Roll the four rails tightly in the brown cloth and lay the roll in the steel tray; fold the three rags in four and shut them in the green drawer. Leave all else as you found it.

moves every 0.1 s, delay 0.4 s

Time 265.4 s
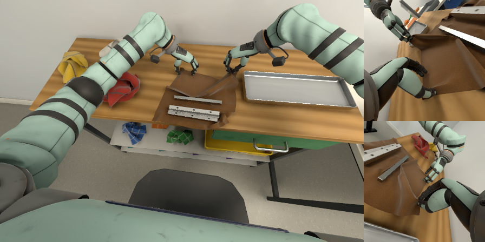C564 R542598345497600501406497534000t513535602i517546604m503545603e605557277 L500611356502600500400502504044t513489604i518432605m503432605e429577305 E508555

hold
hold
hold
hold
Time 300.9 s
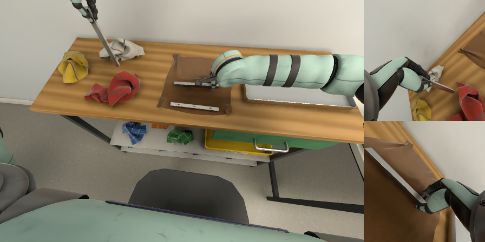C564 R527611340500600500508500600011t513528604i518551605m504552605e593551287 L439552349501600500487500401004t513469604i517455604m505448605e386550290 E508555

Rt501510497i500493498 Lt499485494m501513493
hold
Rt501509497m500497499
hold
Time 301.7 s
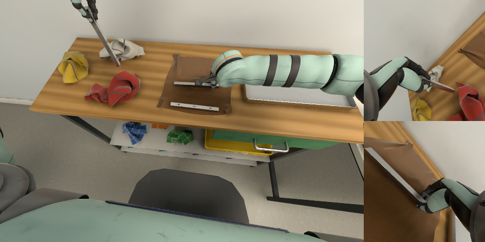C564 R527612340500600500508500600008t513530604i518550605m503551605e593551287 L439552349501600500487500401004t512469604i518455604m505448605e386550290 E508555

L512505508501519500500
L512505507501518499500e517520510
L512505506501518499500e518519510
L511504507501518500500t500485495m499514493
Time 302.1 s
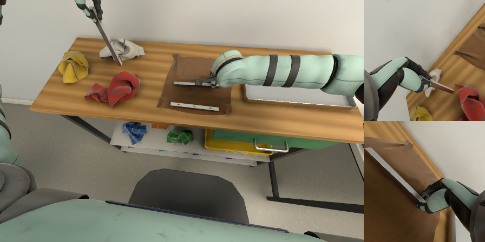C564 R527612340500600500508500600008t513530604i518550605m503551605e593551287 L441553351501600500473501404004t512469604i518455604m505448605e388554292 E508555

L511504507501518500500
L512504507501518499500
L512504507501518499500
L511504507502518500500
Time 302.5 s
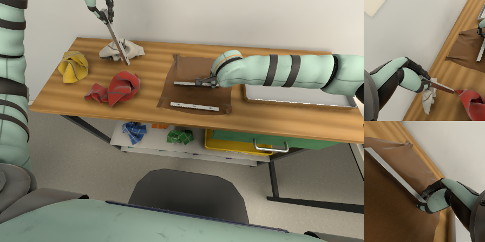C564 R527611340500600500508500600008t513530604i518550605m503551605e593551287 L446557355502600501447502415004t512469604i518455604m505448605e394562295 E508555

L511504507502518500500e521506510
L512504507501518499500
L512505507501518500500
L511504507501519500500
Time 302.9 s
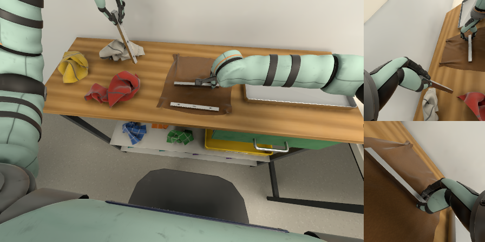C564 R527611340500600500508500600008t513530604i518550605m503551605e593551287 L451560359503600502423503436004t513468604i518455604m504448605e402566300 E508555

L510505506501517500500
L507509503501510500500
L503513500
L500515498
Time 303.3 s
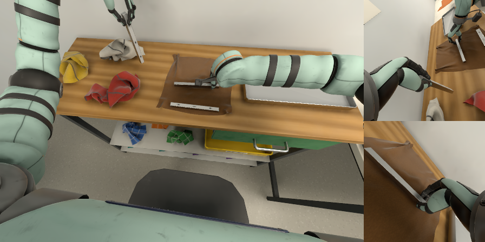C564 R527612340500600500508500600008t513530604i518550605m503551605e593551287 L456563363504600501408505461004t513468604i518455604m504448605e410566304 E508555

L500514498
L500509499e506510499
L501503499
L501502498
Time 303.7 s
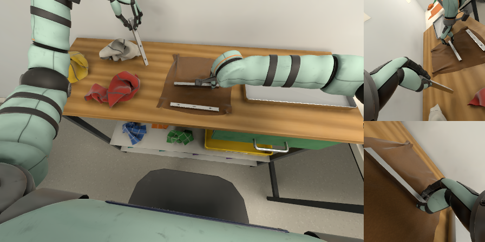C564 R527612340500600500508500600008t513530604i518550605m503551605e593551287 L458569364505600501405505469004t513468604i518455604m504448605e413568304 E508555

L500501498
L500501498
L501500498
hold
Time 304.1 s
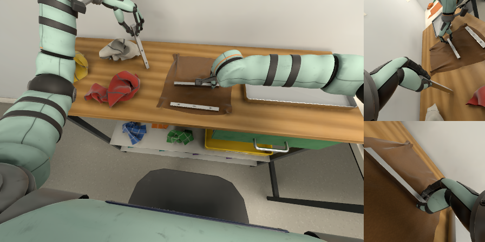C564 R527611339500600500508500600008t513530604i518550605m503551605e593551287 L458573364505600502405505469004t513468604i518455604m504448605e414572303 E508555

L501498499
hold
hold
L500498498t500489496m500511495
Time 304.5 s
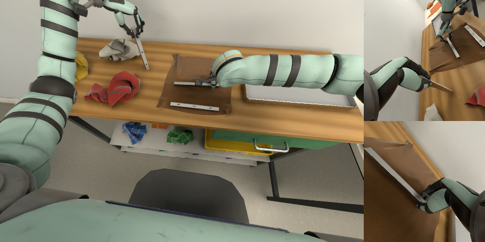C564 R527611339500600500508500600008t513530604i518550605m503551605e593551287 L458574364505600502405505469004t513468604i518455604m504448605e414573302 E508555

Lt500496499i500501500m500504499
Lt500501500i500499500m500499500
Lt500501500i500498500
Lt500501500m501499500
hold
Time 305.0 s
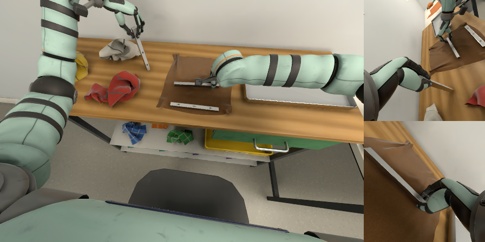C564 R527611340500600500508500600008t513530604i518550605m503551605e593551287 L458574364505600502405505469005t513469604i518455604m503448605e414573302 E508555

Lt500502500i500498500m500498500
Lt500503499i500496500m500497499
Li500497500
Lt500502500
Lt500504500i500496500m500498500
Lt500504501i500495501
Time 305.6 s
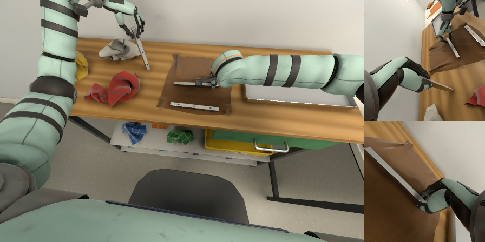C564 R527611340500600500508500600008t513530604i518550605m503551605e593551287 L458574364505600502405505469010t513471604i518452604m504445606e414573302 E508555

Lt500505501i500494501m500497501
Lt500505501i500495501m500497501
Li500496500m500497500
Lt500502500m500499500
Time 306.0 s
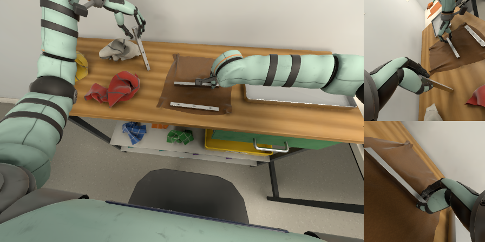C564 R527611340500600500508500600008t513530604i518550605m503551605e593551287 L458574364505600502405505469017t513475604i518448604m504442605e414573302 E508555

Lt500502500i500498500
Lt500503500i500497500
hold
hold
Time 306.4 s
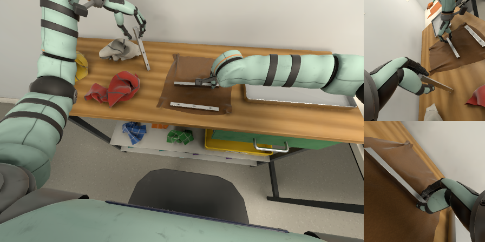C564 R527611340500600500508500600008t513530604i518550605m503551605e593551287 L458574364505600502405505469027t513480605i518441605m504439605e414573302 E508555

Lt500502500i500498500m500499500
Lt500503500i500498500m500498500
Lt500502500i500498500
hold
Lt500502500i500498500m500498500
Ri499493497m501496498 Lt500503500i500497500m500497500
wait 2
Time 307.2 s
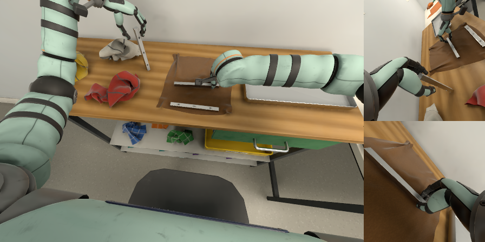C564 R527611340500600500508500600008t513530604i518550605m503551605e593551287 L458574364505600502405505469034t513484605i518437605m503437606e414573302 E508555

hold
hold
R500494499 L501498499500494500500
R499489499 L501498500500487500500t500501500i500499500m500499500
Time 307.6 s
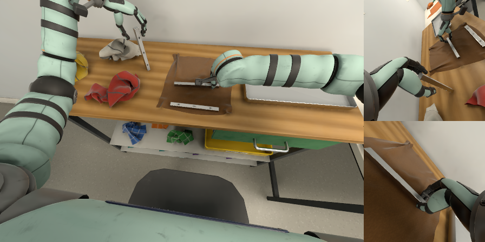C564 R527611340500600500508500600008t513529604i518550605m504550604e593551287 L458574364505600502405505469039t512487605i518435605m503434606e414573302 E508555

R498487499 L501498499500484500500
R498487499 L502499499500484501500i500499500
R498487498 L502499500500484501500t500501500
R499487499i500494498m500498499 L502498500500484500500t500501500i500499500m500499500
R499487499 L501498499500484500500e502504498
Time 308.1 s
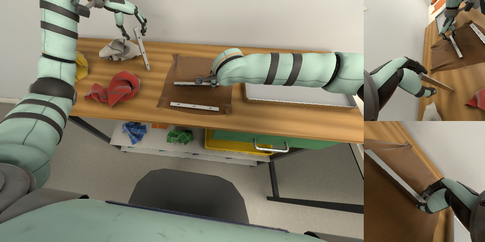C564 R526610340500600500508500600008t513529604i517550605m504550604e593550287 L458574364504600502408505460040t512487605i518434605m503434606e413574302 E508555

R498487499 L501498499500484500500
R497488499 L501498499500483501500
R497489499 L501499499499482501500
R497489499 L501498499499482500500
